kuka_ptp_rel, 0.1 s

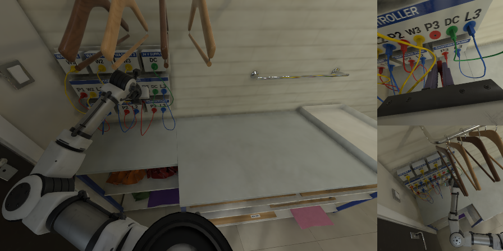R joints -69 87 67 102 -69 -75 -31, 853 166 271, 70 -2 -71, -1 -100 1, 12. Torso joints 570. Base. Camera 253 -9 609, 74 -8 -67, -11 -99 0

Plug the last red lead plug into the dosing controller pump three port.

PTP_REL {A1 2.00, A2 0.00, A3 0.20, A4 -3.13, A5 0.41, A6 0.66, A7 1.16}
GRIP(0.0)
SET_torso({t1 1.7})
